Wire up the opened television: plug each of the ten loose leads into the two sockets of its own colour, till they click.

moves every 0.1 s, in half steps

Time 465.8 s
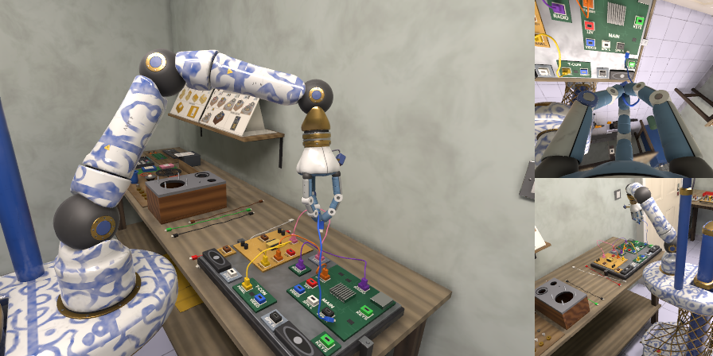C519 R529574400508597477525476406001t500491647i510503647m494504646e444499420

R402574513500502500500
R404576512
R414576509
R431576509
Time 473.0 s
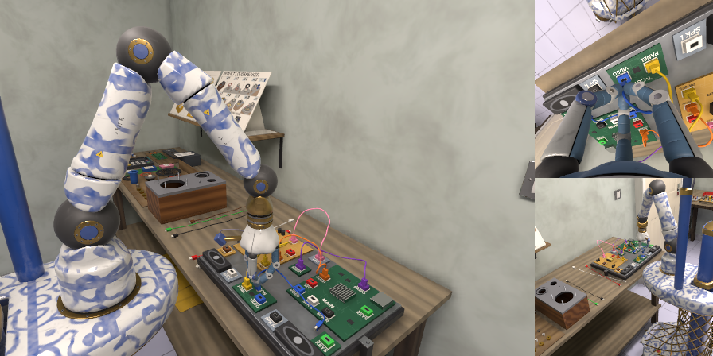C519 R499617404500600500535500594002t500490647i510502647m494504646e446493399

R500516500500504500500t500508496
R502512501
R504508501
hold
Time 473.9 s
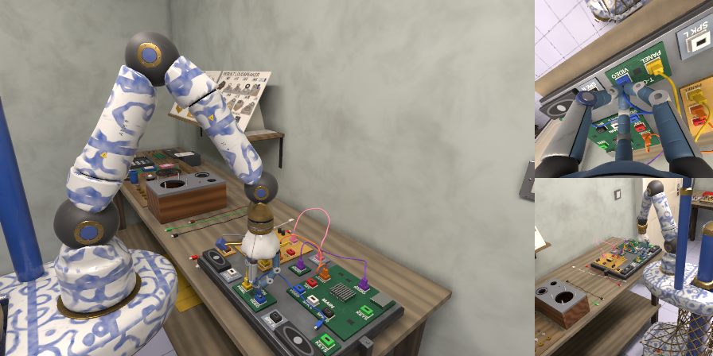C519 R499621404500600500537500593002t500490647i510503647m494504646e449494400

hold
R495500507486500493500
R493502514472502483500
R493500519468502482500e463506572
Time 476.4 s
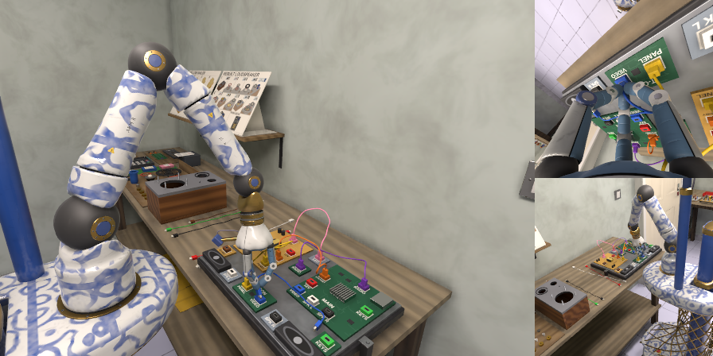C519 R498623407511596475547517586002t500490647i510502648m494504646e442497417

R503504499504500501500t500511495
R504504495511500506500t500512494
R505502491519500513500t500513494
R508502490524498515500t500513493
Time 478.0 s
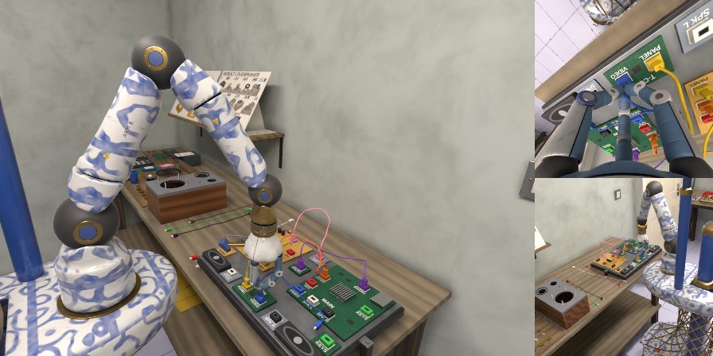C519 R500623404498600500545500589001t500492646i510504647m494505646e451496401

hold
Rt500509497
R502508501t500508497
R502512501
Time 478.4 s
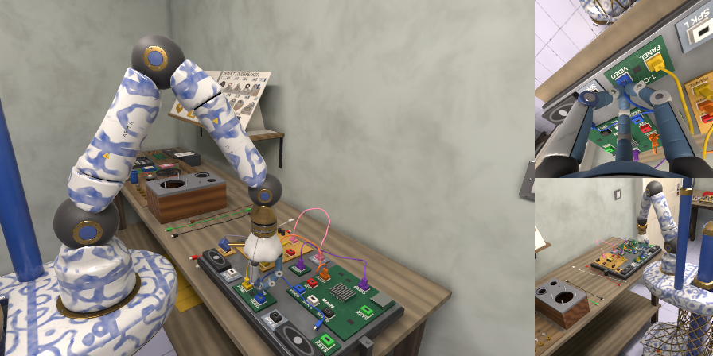C519 R500623404498600500545500589001t500493647i510504647m494505646e452496401

R502516501t500499500
R502518501t500499499
R500522500t500498499
R500524500
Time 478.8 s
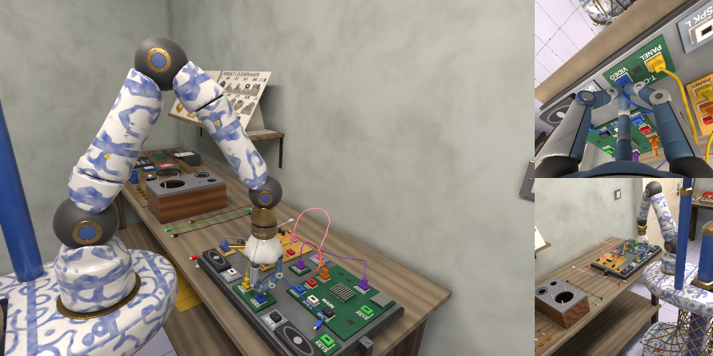C519 R501624404498600500545500589002t500490646i510503647m494504646e453496401

R501522498t500502499
R499526497t500504500
hold
R501526498
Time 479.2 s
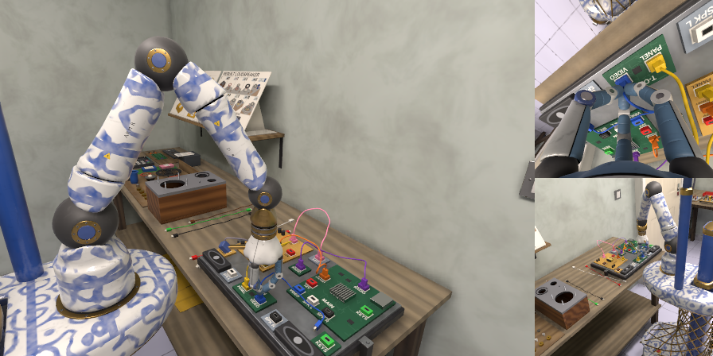C519 R500624404498600500545500589001t500492646i510504646m494504646e453497401

Rt500501501
Rt500501502
hold
R500518500t500500501
R501512503
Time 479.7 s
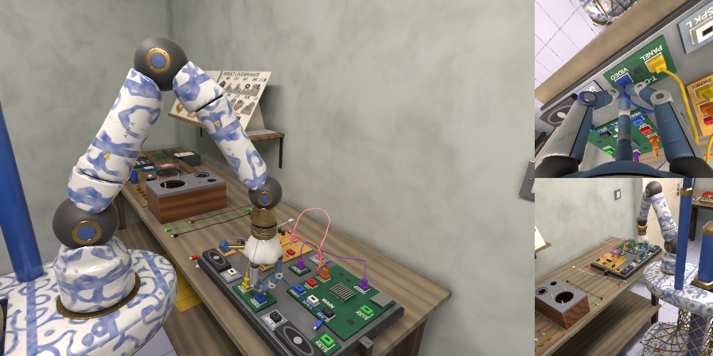C519 R500624404498600500545501589001t500492647i510504647m494505646e453497401

R499504502
R500498500
R498498499
R498498499
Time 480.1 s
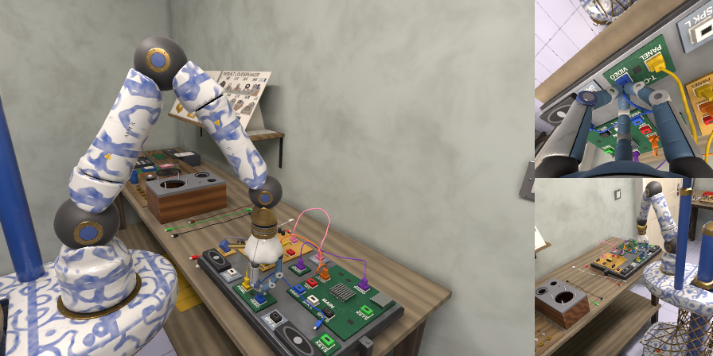C519 R500624404498600500545501589002t500490648i511503648m494504646e452496401

hold
Ri495494496
Rt500493500i499503499m496502501
Rt500494499
Rt500494499
Rt500494499
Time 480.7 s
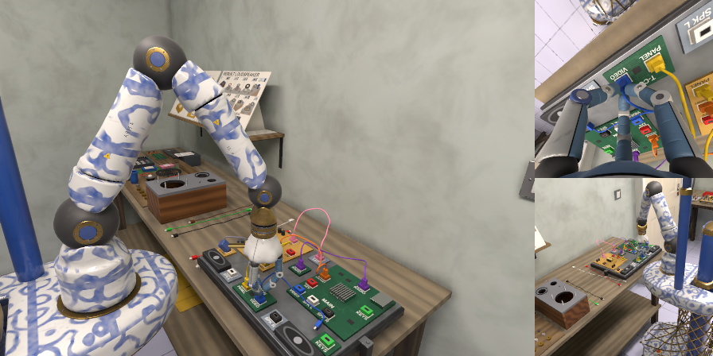C519 R500623404498600500545500589008t500485647i509505647m491506647e452496401

Rt500494499
Rt500493499
Rt500491500
Rt500490501
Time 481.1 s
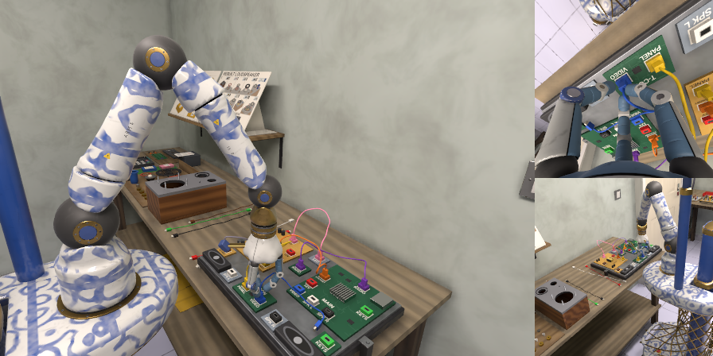C519 R500623404498600500545500589015t500476646i510506647m490506647e452496401

Rt500492501
hold
Rt500498500
hold
hold
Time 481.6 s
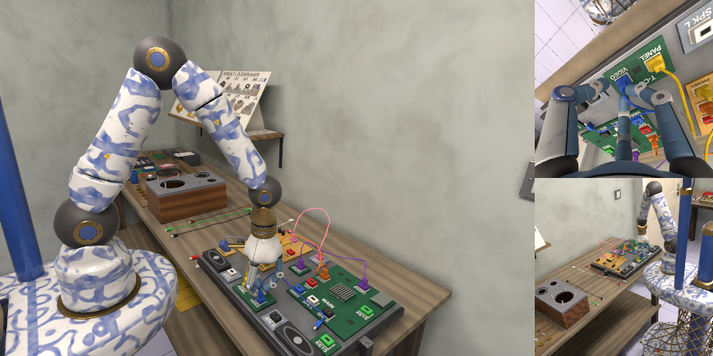C519 R500623404498600500545501589020t500468647i510506647m490506647e452496401

R504502508500534500500
R508504513502568501500
R507504509502580501500
R505502498500582500500
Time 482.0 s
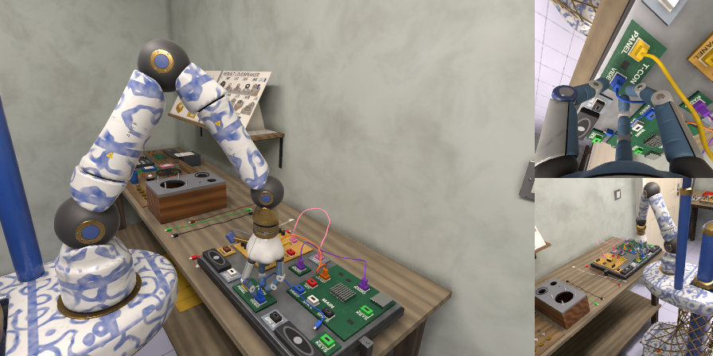C519 R502624406498600501582500558020t500468647i510506647m490506647e453497404

R503500492500582500500
R500500494500580500500
R500500494500580500500e496504524
R500500494500580500500
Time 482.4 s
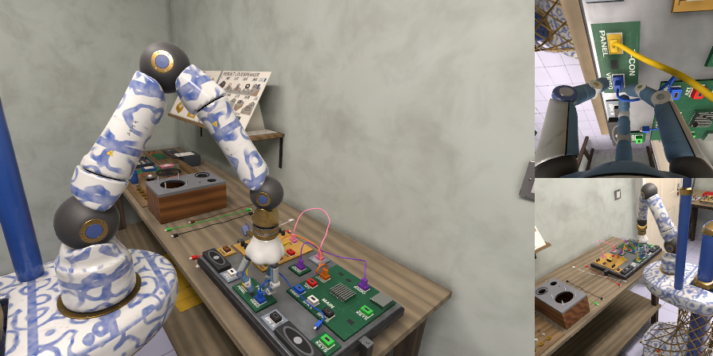C519 R502624404500600502600500499020t500468647i510506647m490506647e452498408

R498500493500582500500
R498500493502582501500
R498500495502580501500
R496500494500580500500
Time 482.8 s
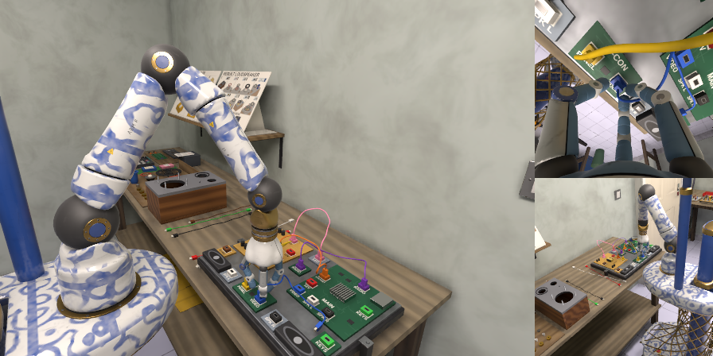C519 R502624403501600502581501441020t500468647i510506647m490506647e451499412

R493500495500580500500
R495500496500576500500
R497500497500546500500
R498500499500516500500
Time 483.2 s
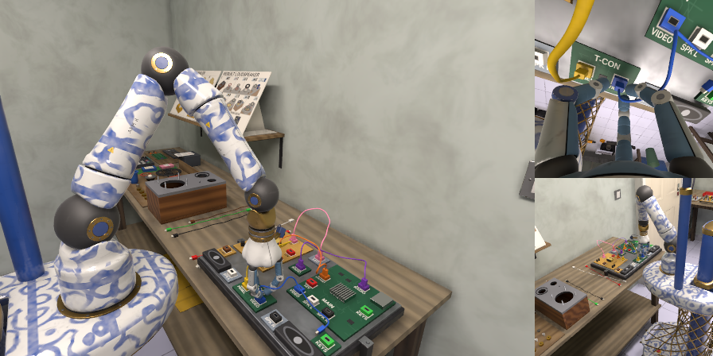C519 R501624402502600502548501412020t500468647i510506647m490506647e449500416

R500500500
hold
Ri495497499m505497499
hold
hold
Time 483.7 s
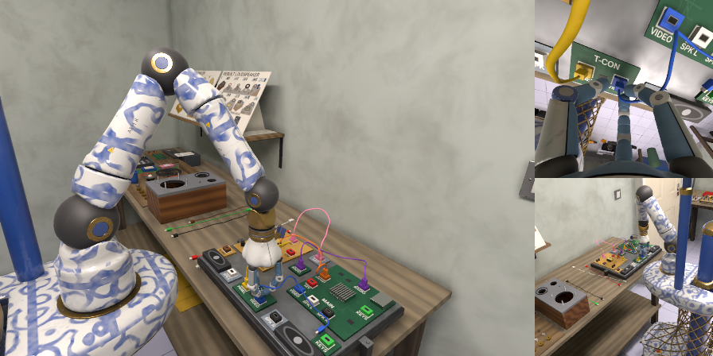C519 R501624402502600501547500412016t500468647i507504646m493504647e449500416

Ri498499499
hold
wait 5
R508496501e500506511
R518490502e500506511
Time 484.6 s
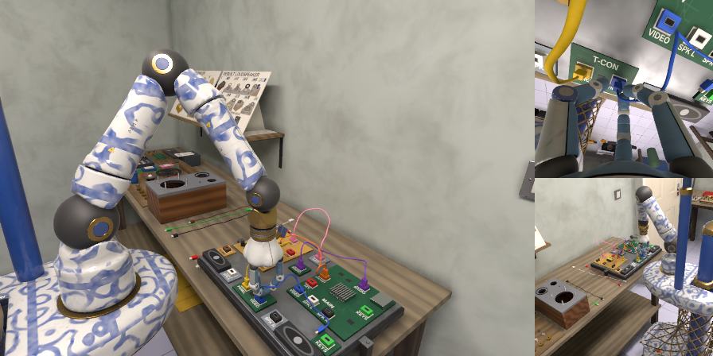C519 R501624402502600501547500412015t500468647i507503646m493504647e449500417

R524486504498500493500
R528486504497500484500
R532486505498502471500
R532486505496504458500
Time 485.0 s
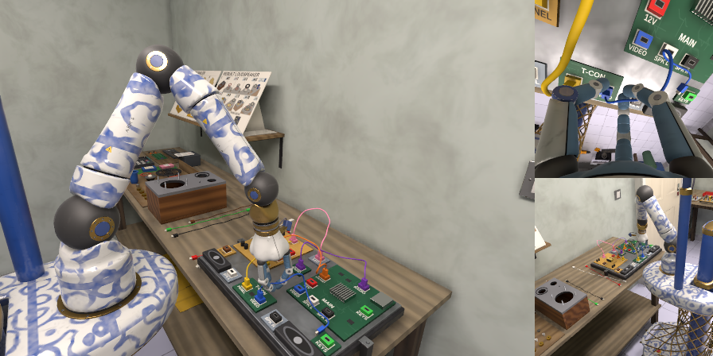C519 R509621403518598500546491412015t500468647i507503646m493503647e446499417

R526488503497504461500
R521490501497502467500
R522494499498502470500
R520496499498504471500
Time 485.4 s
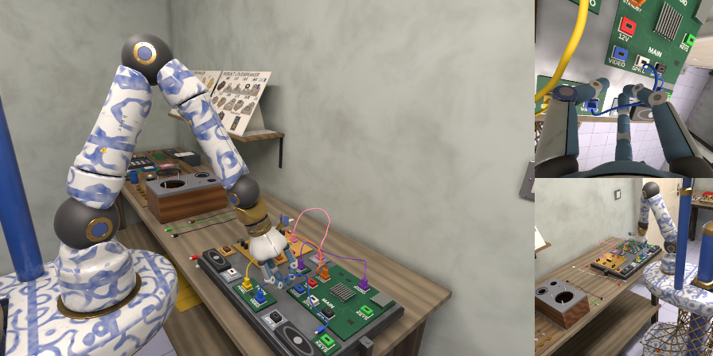C519 R515619404542591497540479411015t500468647i507503646m493503647e443494409

R519494494496504471500
R524490494497502467500
R529488498498502463500
R529490502498502463500
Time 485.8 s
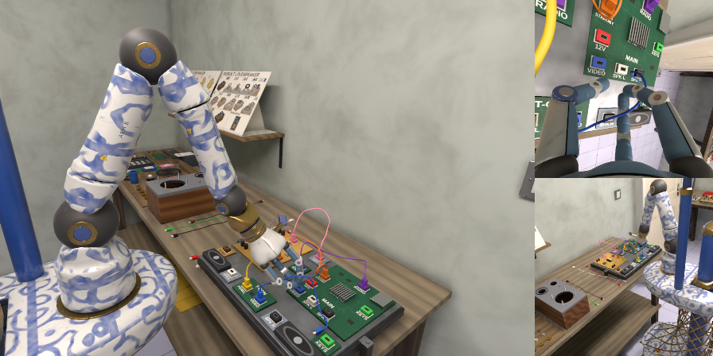C519 R520617402560580494532469411015t500468647i507503646m493503647e449493396

R530492500500502466500
R527494497501500475500
R523494496499500485500
R514496497
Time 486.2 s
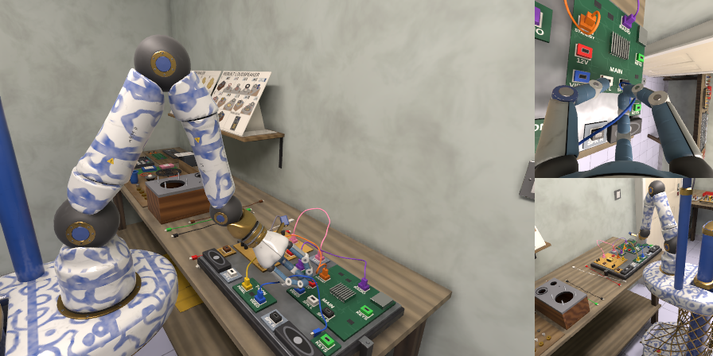C519 R526615402574567493525463411015t500468647i507503646m493503647e455496396

hold
R501500498501500498500
R500500500
hold
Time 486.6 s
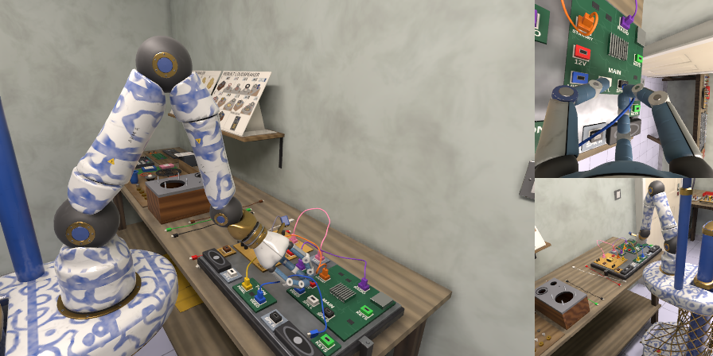C519 R527615402575566493525463411015t500468647i507503646m493503647e455497396

hold
hold
hold
hold
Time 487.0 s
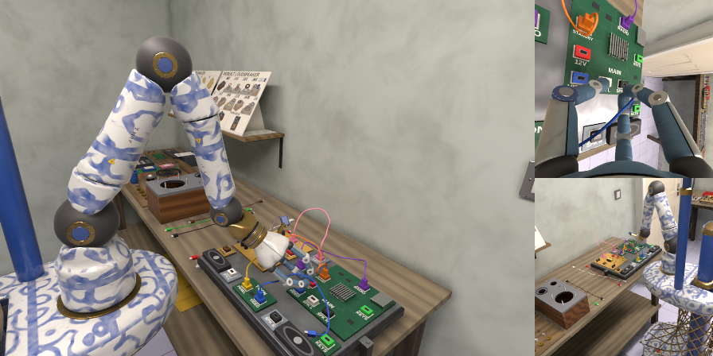C519 R527615402575566493525463411015t500468647i507503646m493503647e455497396

hold
hold
hold
hold
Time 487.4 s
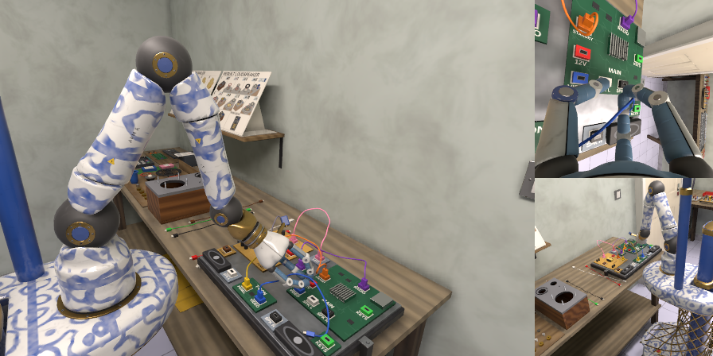C519 R527615402575566493525463411015t500468647i507503646m493503647e455497396

hold
Rt500510501
Rt500506503
Rt500506503
Rt500509501
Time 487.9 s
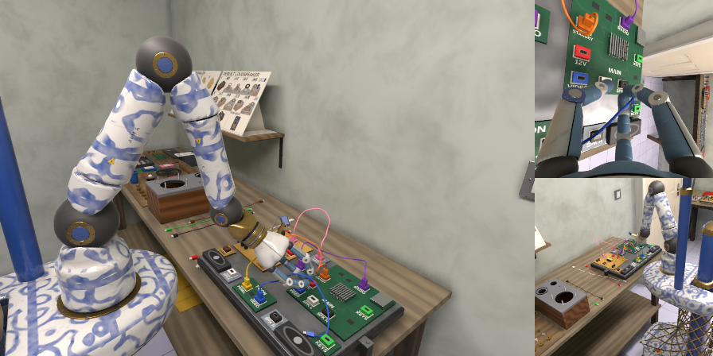C519 R527615402575566493525463411011t500475649i507503646m493503647e455497396

Rt500512499
Rt500514497
Rt500510497
Rt500506498
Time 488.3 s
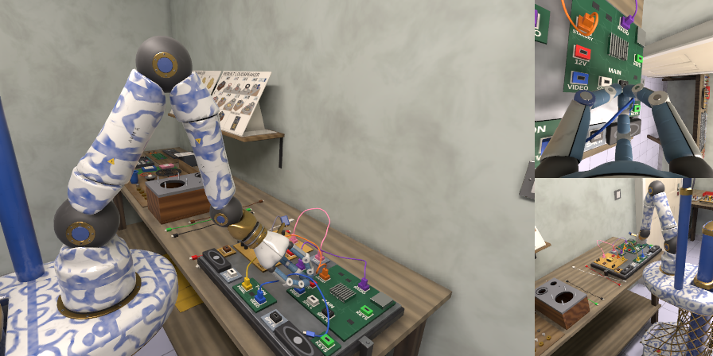C519 R527615402575566493525463411001t500489647i507503646m493503647e455497396

hold
hold
Ri505504500
hold
Ri505504500m501499499
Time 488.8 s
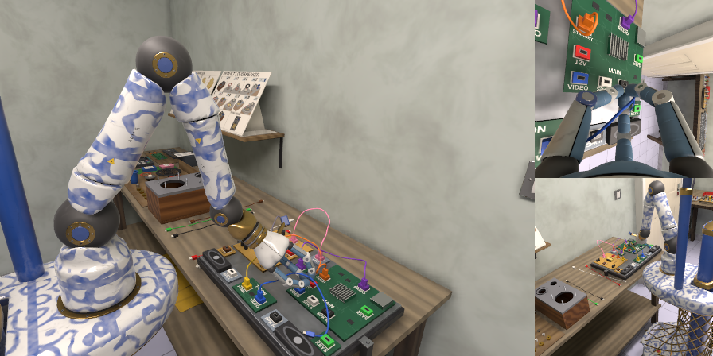C519 R527615402575566493525463411002t500491647i510505646m494504646e455497396

Ri506503500
Ri506504500
Ri507504500
Ri507504501
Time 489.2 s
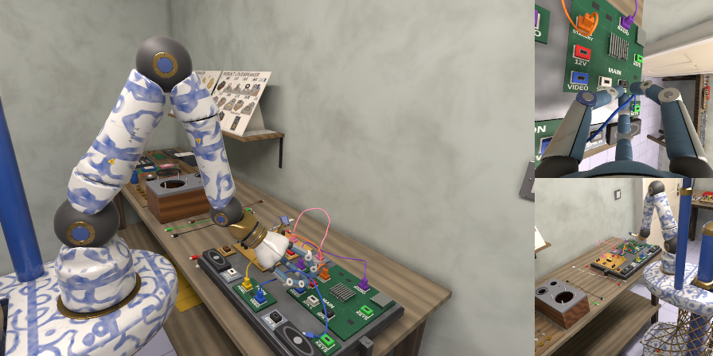C519 R527615402575566493525463411008t500491647i517510646m494504646e455497396

hold
hold
hold
hold
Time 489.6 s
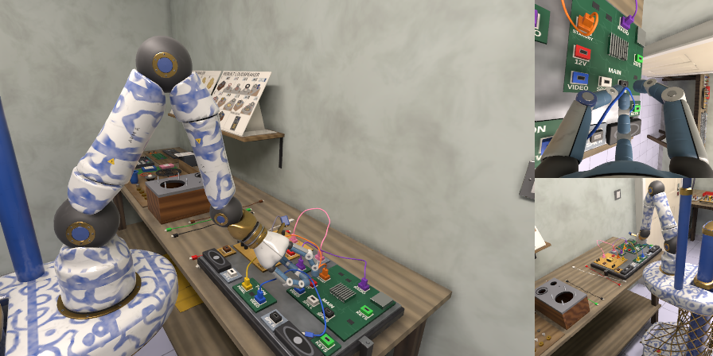C519 R527615402575566493525463411011t500491647i521512647m494504646e455497396

hold
R511486493499502497500
R524474487499506496500
R536466483498512493500
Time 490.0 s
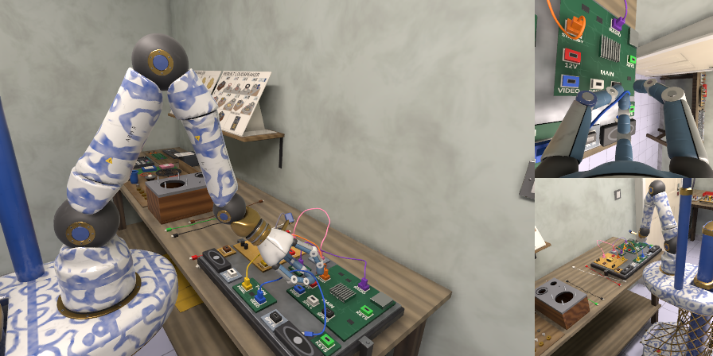C519 R529612400576565491522462410011t500491647i521512647m494504646e454496395

R544462480497516490500
R555460477498516489500
R564462476499512491500
R566470475499506496500
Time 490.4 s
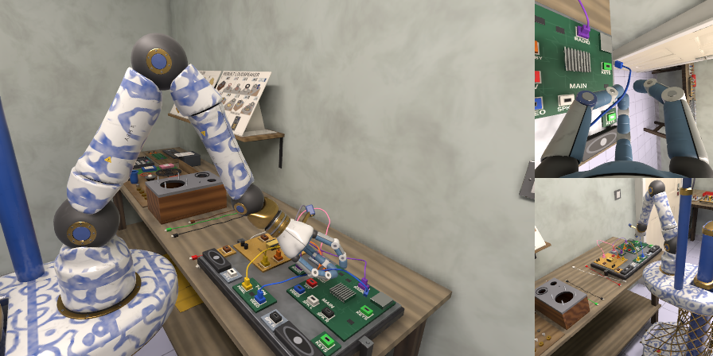C519 R543603395579559482509460409011t500491647i521512647m493503646e453496396

R563480478499502497500
R556490482
R547494487
R536498490
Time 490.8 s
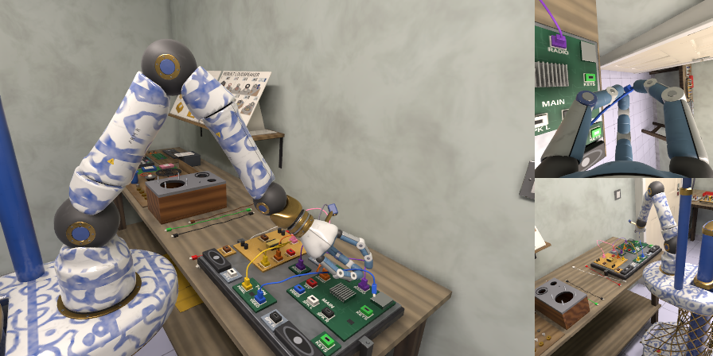C519 R555601391579558481508459409011t500491647i521512647m494503646e458498395

R524500492
R512500496
hold
hold
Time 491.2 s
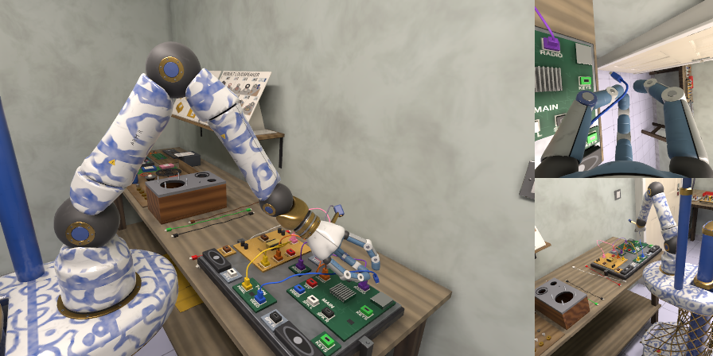C519 R557601391579558481508459409011t500491647i521512647m494504646e460499395

hold
hold
hold
hold
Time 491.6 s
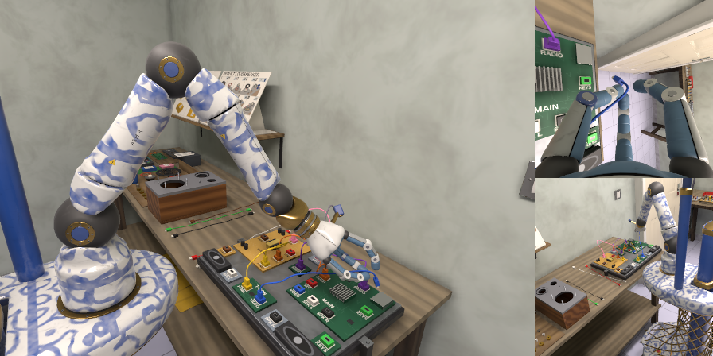C519 R557601391579558481508459409011t500491647i521512647m494503646e460499395

Ri494497500
hold
R500500500
hold
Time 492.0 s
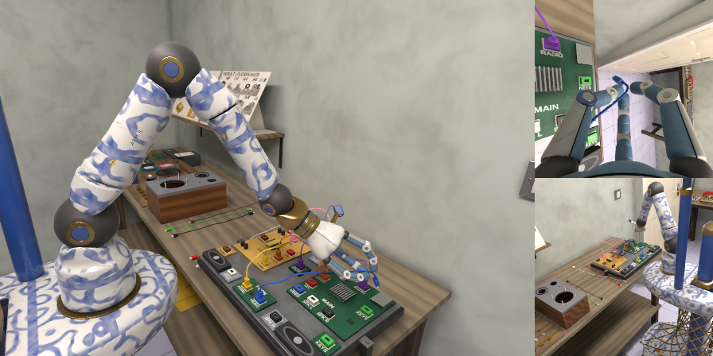C519 R557601391579558481508459409007t500491647i516509647m494503646e460499395

hold
hold
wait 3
R510500497500486500500
R517500493500472500500
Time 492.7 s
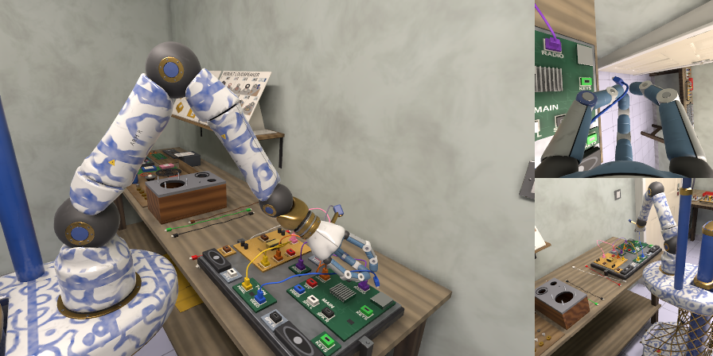C519 R558601391580558485512459410006t500491647i515509647m494503646e460499393

R521500489500464500500
R520498490500460500500
R516498491500466500500
R513498492500478500500
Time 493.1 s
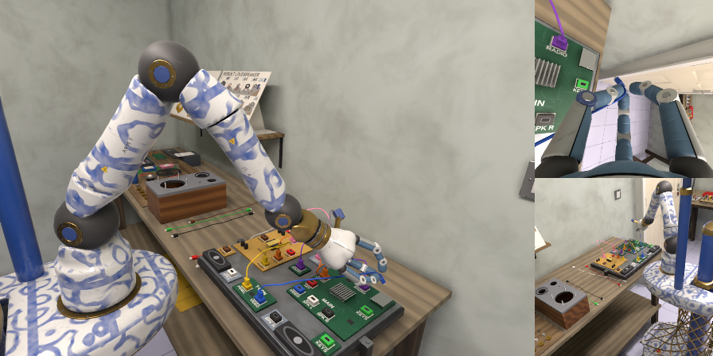C519 R562601390581558506535459416006t500491647i515509647m494503646e462500380

hold
hold
R491500501
R484500503
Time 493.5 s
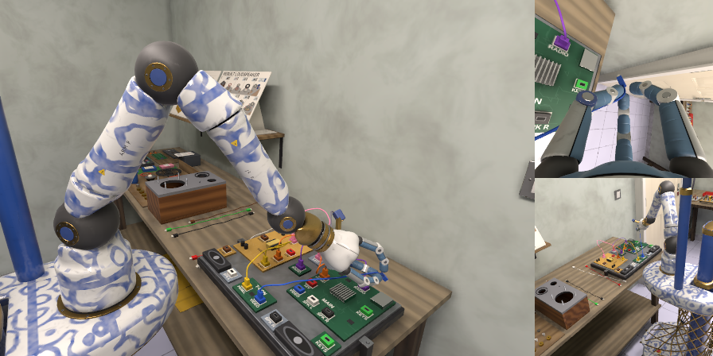C519 R562602390581559509539459417006t500491647i515509647m494503646e462500377

hold
hold
R500500500
hold
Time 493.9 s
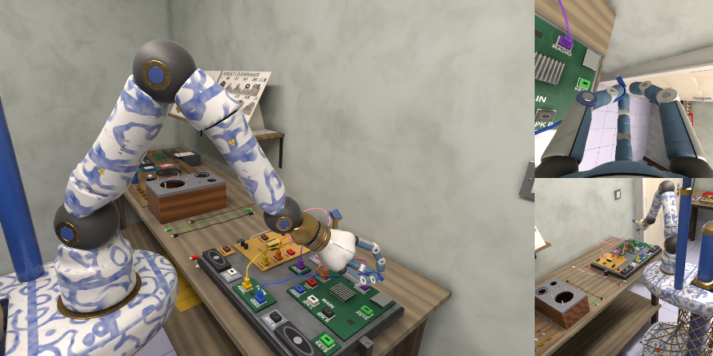C519 R561602390581558509539459417006t500491647i515509647m494503646e461500377

hold
hold
hold
hold
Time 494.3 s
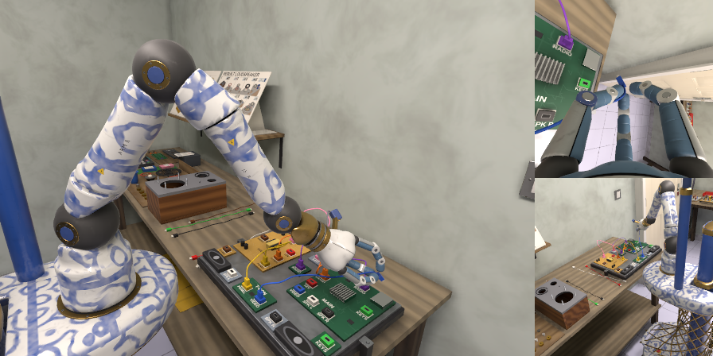C519 R561601390581558509539459417006t500491647i515509647m494503646e461500377

Ri496497500
hold
hold
Ri496498500
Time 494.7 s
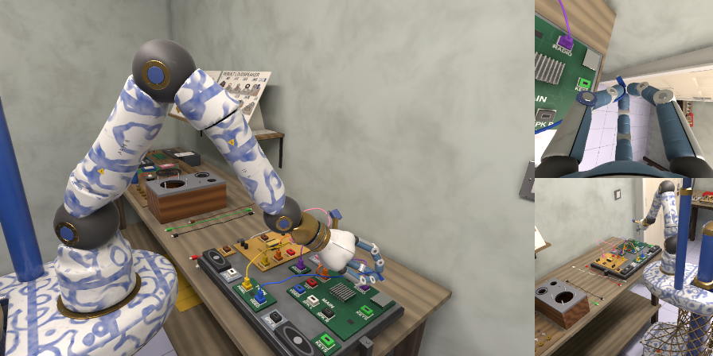C519 R561601390581558509539459417004t500491647i512507647m494503646e461500377

Ri495498500
Ri496498500
hold
hold
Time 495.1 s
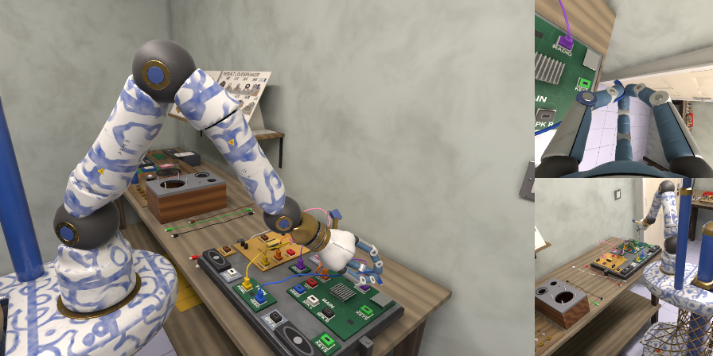C519 R561601390581558509539459417001t500491647i509505647m494503646e461500377

hold
hold
hold
hold
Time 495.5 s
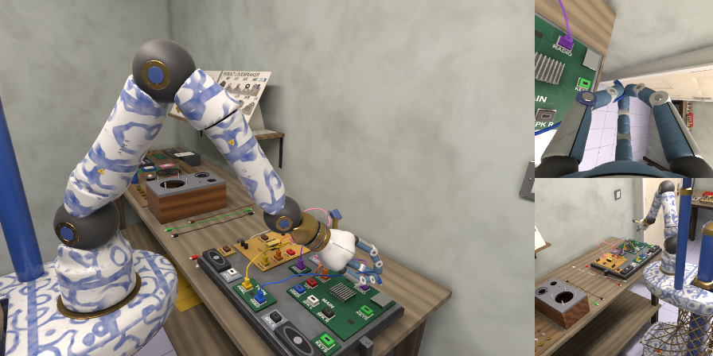C519 R561601390581558509539459417001t500491647i509505647m494503646e461500377

Ri504502500
hold
Ri504502500
Ri503502499
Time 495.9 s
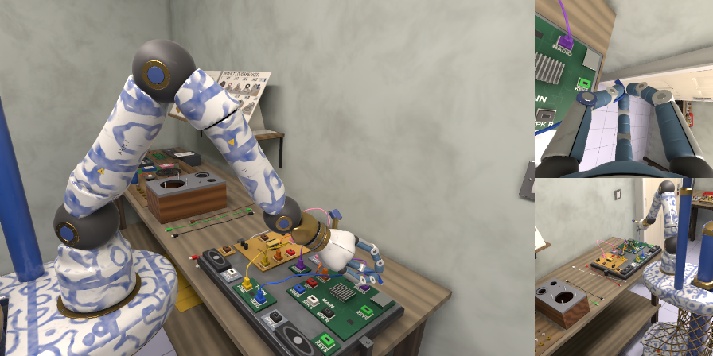C519 R561601390581558509539459417004t500491647i512507647m494503646e461500377

hold
hold
hold
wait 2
R510500497
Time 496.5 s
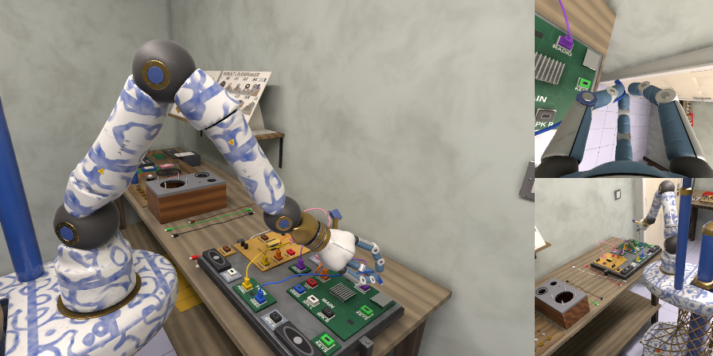C519 R561601390581558509539459417005t500491647i514508646m494503646e461500377

R521500495
R522500493
R517498495
R509498499501498498500
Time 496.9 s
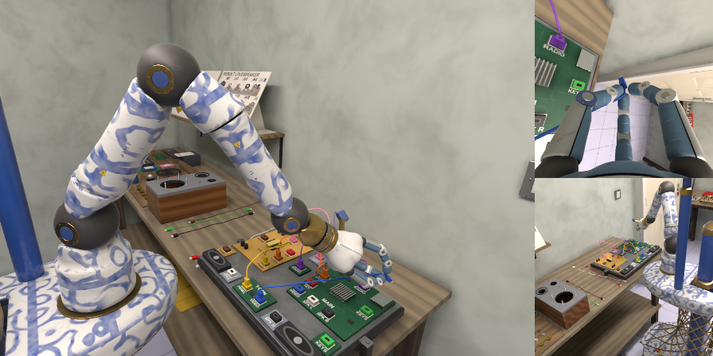C519 R564602389581559509539459417005t500491647i514508646m494503646e463501376

R502500501
R493500502
R486498503
hold
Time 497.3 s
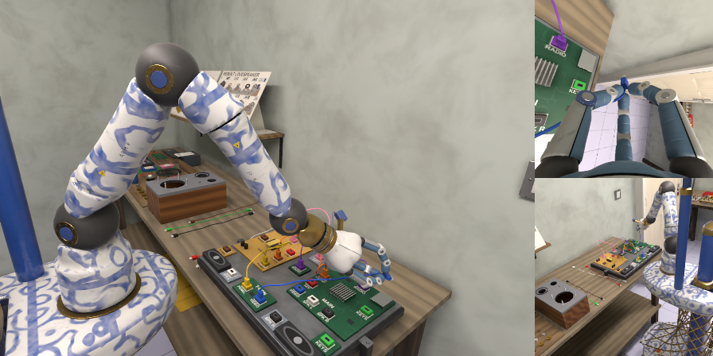C519 R563601389581558510539459418005t500490647i514508646m494503646e463501376

R497500501
hold
hold
hold
